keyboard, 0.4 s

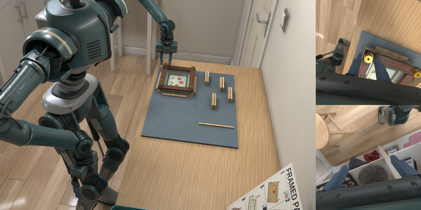R -225 987 791, 0 100 -1, 35 1 94, 110. L 77 930 1575, 0 100 0, 100 0 -1, 33. Base. Camera 1003, 2 61 79, 100 -4 0

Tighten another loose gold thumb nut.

L> f5 w1
